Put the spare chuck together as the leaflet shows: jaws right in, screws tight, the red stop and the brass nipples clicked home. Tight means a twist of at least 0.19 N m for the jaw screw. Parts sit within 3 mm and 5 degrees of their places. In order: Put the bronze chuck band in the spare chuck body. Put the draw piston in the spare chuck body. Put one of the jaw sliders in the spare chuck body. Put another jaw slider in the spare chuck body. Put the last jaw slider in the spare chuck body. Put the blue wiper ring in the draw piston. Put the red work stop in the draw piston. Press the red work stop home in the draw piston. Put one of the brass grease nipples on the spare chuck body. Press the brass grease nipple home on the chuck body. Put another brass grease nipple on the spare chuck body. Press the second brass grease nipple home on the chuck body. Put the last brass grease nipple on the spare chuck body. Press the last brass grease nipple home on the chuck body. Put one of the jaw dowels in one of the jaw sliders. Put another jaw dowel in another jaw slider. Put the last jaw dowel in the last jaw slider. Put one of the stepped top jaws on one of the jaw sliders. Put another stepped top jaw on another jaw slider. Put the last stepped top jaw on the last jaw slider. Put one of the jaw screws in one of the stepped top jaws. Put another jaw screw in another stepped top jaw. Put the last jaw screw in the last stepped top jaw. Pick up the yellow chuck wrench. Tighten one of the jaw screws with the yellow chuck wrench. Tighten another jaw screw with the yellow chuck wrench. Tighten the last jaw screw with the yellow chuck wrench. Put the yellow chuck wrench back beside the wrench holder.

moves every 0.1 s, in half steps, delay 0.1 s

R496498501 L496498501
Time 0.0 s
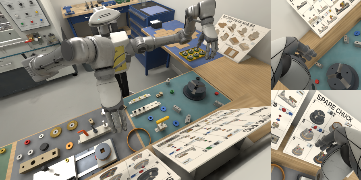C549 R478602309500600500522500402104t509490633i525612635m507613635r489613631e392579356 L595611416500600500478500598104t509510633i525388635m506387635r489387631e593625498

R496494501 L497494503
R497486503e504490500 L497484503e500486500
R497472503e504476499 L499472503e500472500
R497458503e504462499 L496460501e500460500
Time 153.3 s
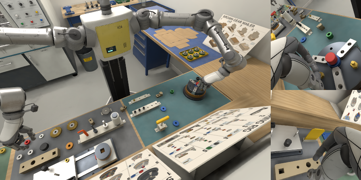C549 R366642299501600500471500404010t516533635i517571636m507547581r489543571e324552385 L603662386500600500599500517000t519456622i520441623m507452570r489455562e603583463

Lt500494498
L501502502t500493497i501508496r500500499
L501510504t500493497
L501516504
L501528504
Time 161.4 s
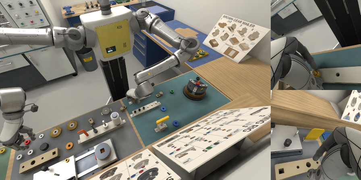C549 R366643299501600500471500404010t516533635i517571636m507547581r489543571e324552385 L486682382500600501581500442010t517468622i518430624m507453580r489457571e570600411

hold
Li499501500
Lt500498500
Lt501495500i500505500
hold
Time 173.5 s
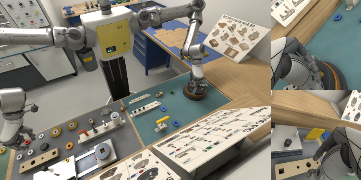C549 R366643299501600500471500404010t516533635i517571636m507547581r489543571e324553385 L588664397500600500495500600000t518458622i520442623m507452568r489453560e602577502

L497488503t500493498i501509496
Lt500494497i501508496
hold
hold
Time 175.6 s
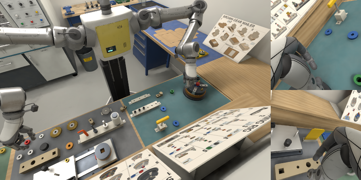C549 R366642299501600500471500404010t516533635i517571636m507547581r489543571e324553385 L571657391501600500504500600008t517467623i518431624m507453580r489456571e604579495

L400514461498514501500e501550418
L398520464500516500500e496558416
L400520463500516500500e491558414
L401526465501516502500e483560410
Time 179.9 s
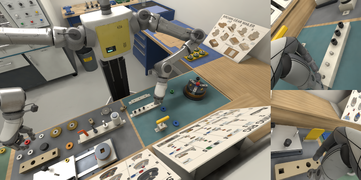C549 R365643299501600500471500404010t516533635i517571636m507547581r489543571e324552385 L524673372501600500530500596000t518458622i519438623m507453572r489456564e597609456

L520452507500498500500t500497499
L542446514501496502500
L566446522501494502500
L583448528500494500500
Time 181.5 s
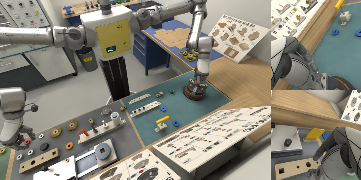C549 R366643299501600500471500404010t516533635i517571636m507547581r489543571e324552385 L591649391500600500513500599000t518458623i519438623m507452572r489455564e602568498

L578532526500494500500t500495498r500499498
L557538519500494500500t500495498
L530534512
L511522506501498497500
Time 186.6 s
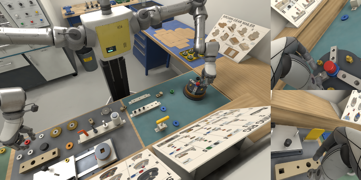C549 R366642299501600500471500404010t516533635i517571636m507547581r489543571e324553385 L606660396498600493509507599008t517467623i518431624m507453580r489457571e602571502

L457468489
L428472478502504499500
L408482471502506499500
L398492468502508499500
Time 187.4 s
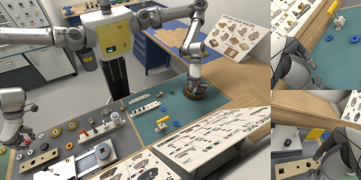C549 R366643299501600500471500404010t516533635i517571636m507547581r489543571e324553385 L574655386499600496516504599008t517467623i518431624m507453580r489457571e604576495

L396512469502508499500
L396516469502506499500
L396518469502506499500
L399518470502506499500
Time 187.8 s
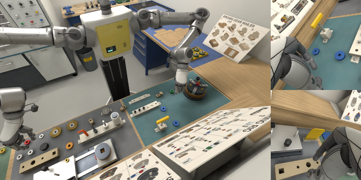C549 R366643299501600500471500404010t516533635i517571636m507547581r489543571e324552385 L556657380499600497520503598008t517467623i518431624m507453580r489457571e604586481

L399520470500506500500e484552412
L399522470500506500500e476554409
L399526470502508499500
L399528470502508499500
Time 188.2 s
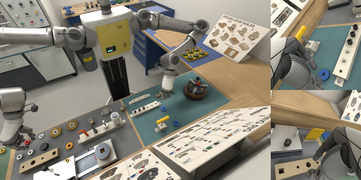C549 R365643299501600500471500404010t516533635i517571636m507547581r489543571e324552385 L532662372500600499524501597008t517467623i518431624m507453580r489457571e601598463

L406532472502506499500
L416534476500506500500
L436532484500504500500
L460528492
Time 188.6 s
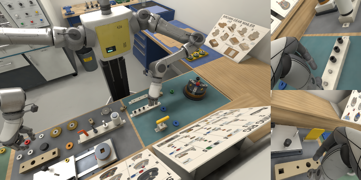C549 R365643299501600500471500404010t516533635i517571636m507547581r489543571e324552385 L513669366500600500529500596008t517467623i518431624m507453580r489457571e593610446

L482520498500502500500
hold
hold
hold
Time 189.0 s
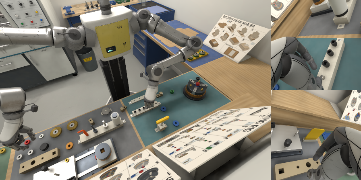C549 R366643299501600500471500404010t516533635i517571636m507547581r489543571e324552385 L510673365500600501530499595008t517467623i518431624m507453580r489457571e589615442

L501498502
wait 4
L501506504
L501514504
L501522502e496510500
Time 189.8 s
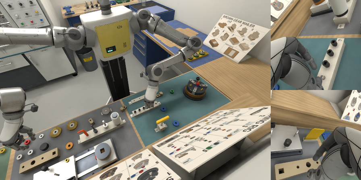C549 R365643299501600500471500404010t516533635i517571636m507547581r489543571e324552385 L510673365500600501530499595008t517467623i518431624m507453580r489457571e589615442

L503526501e496510500
L503524501
L501520504
hold
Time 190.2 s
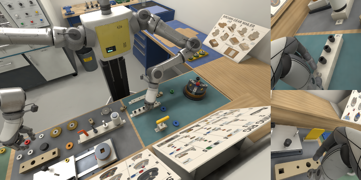C549 R365643299501600500471500404010t516533635i517571636m507547581r489543571e324552385 L510678365500600501530499595008t517467623i518431624m507453580r489457571e588617442

hold
L501502504
hold
Lt500497499i500502500
Lt501494499i501505500
hold
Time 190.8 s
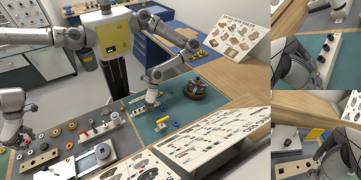C549 R365643299501600500471500404010t516533635i517571636m507547581r489543571e324552385 L510679365500600500530500595008t517466623i518432623m507453580r489457571e588618443

Lt501496500i501504500
Lt501496501i500504501
Lt501496501
Lt500501500i500504500
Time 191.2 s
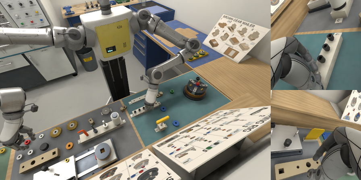C549 R365643299501600500471500404010t516533635i517571636m507547581r489543571e324552385 L510679365500600500530500595000t518460622i519437623m507453580r489457571e588618443

Lt500497499i500502499
Lt501494497i501505497m500500497r500500497
Lt501494498i501504498
Li501505498m500500496r500500497
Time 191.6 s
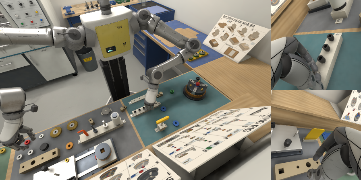C549 R365643299501600500471500404010t516533635i517571636m507547581r489543571e324552385 L510679365500600500530500595000t518459623i519438624m507453580r489457571e588618443

L500492504m500500497r500500497
L500484504m500500497r500500497
L501470502t500495498m500500497r500500497
L501464502t500495498m500500497r500499497
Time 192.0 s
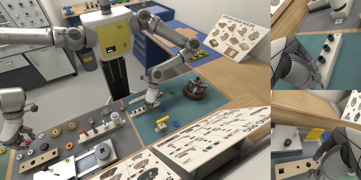C549 R365643299501600500471500404010t516533635i517571636m507547581r489543571e324552385 L510678365500600500530499595000t518458622i519438623m507453575r489457566e588618443

L501460502
L503458503t500495498m500499497r500499498
L514454508500506500500
L530450516500514500500t500495499r500499499
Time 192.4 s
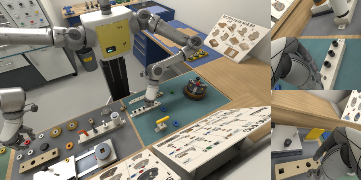C549 R365643299501600500471500404010t516533635i517571636m507547581r489543571e324552385 L510671365500600500530500595000t518458622i519438623m507453571r489455563e590613442

L558450527500520500500
L581454538500524500500e548410569
L596462545501526502500e548398587
L601468545501526502500
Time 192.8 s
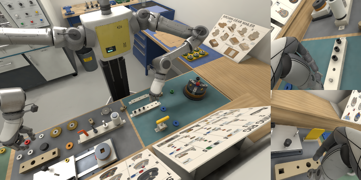C549 R365643299501600500471500404010t516533635i517571636m507547581r489543571e324552385 L520661370501600500542500591000t518458623i519438623m507452570r489455562e598599451

L601474547501528502500
L601476547500528500500
L601482547502526499500
L603484546503526501500
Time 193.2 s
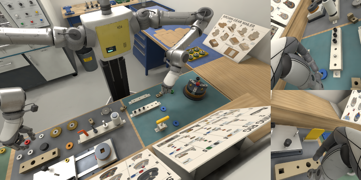C549 R365643299501600500471500404010t516533635i517571636m507547581r489543571e324553385 L541656379501600499559500581000t518458623i519438623m507452570r489455562e603580469

L606488547503526501500
L604488548502526499500
L602492549502528499500
L603494546503528501500
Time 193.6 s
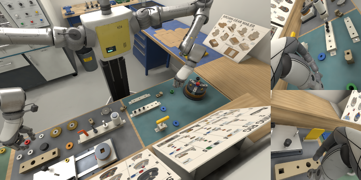C549 R365643299501600500471500404010t516533635i517571636m507547581r489543571e324553385 L561653388501600500572500569000t518458623i519438623m507452570r489455562e603568481

L601498547503528501500
L601502547502528499500e501506513
L594510545502526499500e501510504
L583516539503522501500e502514495
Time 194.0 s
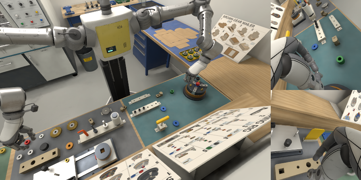C549 R366642299501600500471500404010t516533635i517571636m507547581r489543571e324553385 L582653397500600499585500553000t518458623i519438623m507452570r489455562e603568489

L558522529503516501500
L532520516502510499500
L512514508501506497500
hold
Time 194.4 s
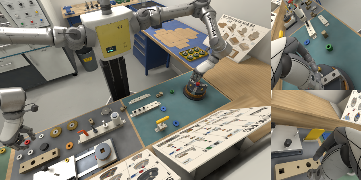C549 R366642299501600500471500404010t516533635i517571636m507547581r489543571e324552385 L595657403499600500590501543000t518458623i519438623m507452570r489455562e604571488

hold
hold
L503502501501500502500
L503504501499500503500
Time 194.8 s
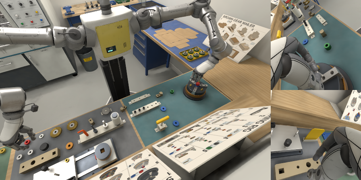C549 R366642299501600500471500404010t516533635i517571636m507547581r489543571e324552385 L595657403500600500591500542000t518458623i519438623m507452570r489455562e604571488

L503506501497500503500
L501506502497500503500
L501506502497500503500t500495498
L501506502
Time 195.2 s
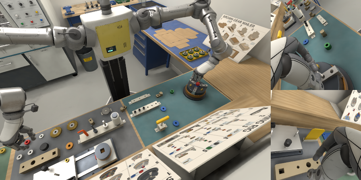C549 R366643299501600500471500404010t516533635i517571636m507547581r489543571e324552385 L595658403498600499591502542000t518458623i519438623m507452570r489455562e604572488

L501502502499500503500
hold
Lt500495498
Lt500495498
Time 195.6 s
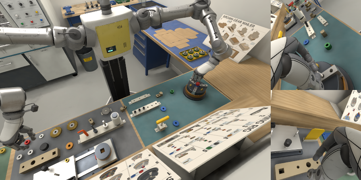C549 R366642299501600500471500404010t516533635i517571636m507547581r489543571e324552385 L596659403496600498591504542000t518458622i519438623m507452570r489455562e604573488

L499500503t500495498
L498502501498500501500t500495498
L496504501t500495498
L498508501t500496498
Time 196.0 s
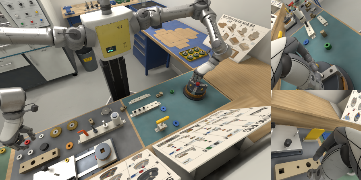C549 R366642299501600500471500404010t516533635i517571636m507547581r489543571e324552385 L595660403496600498591504542000t518458622i519438623m507452570r489455562e604573488

L499512503t500496498
L499516503t500495498
L499514503t500495499
L501508502t500495499
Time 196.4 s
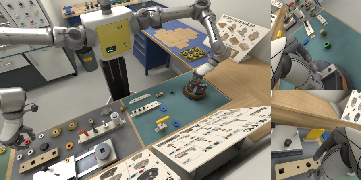C549 R366642299501600500471500404010t516533635i517571636m507547581r489543571e324552385 L595662403496600497591505542000t518458622i519438623m507452570r489455562e604575487

Lt500495498
Lt500495498
Lt500495498
L499500503t500497499i501503499
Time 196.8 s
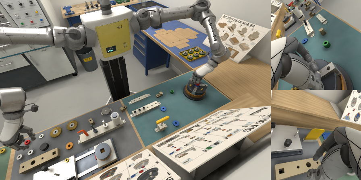C549 R366642299501600500471500404010t516533635i517571636m507547581r489543571e324552385 L595663403496600497591505542000t518458622i519438623m507452570r489455562e604575487

Lt500499500i500501500
Lt500501500i499500500
Li500499500
Lt500501500
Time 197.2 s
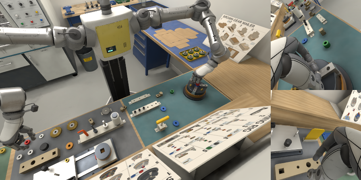C549 R366642299501600500471500404010t516533635i517571636m507547581r489543571e324552385 L595664403496600497591505542000t518459623i519437624m507452570r489455562e604575487

Lt500501500i500499500
Lt499503499i499497499
Lt499508499i499495499m500501503r500501503
Lt499508500m500501506r500501505
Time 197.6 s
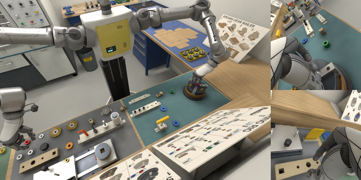C549 R366642299501600500471500404010t516533635i517571636m507547581r489543571e324552385 L595664403496600497591505542000t518460622i519436624m507452570r489455562e604575487

Lt499507500i500499500m500500507r500501506
Li500500501m499500506r500501505
Lt499503501m499500504r500501504
hold
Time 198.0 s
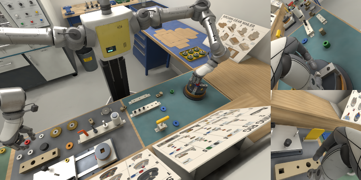C549 R366643299501600500471500404010t516533635i517571636m507547581r489543571e324552385 L595663403496600497591505542009t517468621i518432623m507453577r490456569e604575487

L501498502
Lm500499501
L501494504t500501501
L501488504t500500501m500500501
L499480503t500499500
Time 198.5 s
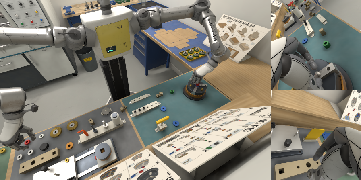C549 R366643299501600500471500404010t516533635i517571636m507547581r489543571e324552385 L595663403496600497591505542010t516469622i518432624m506453580r490457571e604575487

L496476500t501498500
L483474496
L467476487500502500500
L441482475500504500500e500494478
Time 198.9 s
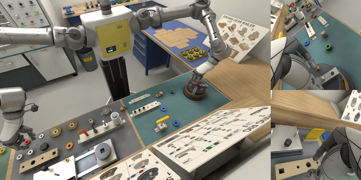C549 R366642299501600500471500404010t516533635i517571636m507547581r489543571e324552385 L593658402496600497591505542009t517467623i518432624m506453580r490457571e604573488

L421488468500506500500e501494468
L408492462500508500500e500498461
L403494460501508497500e500502455
L401500461501508497500e499508447
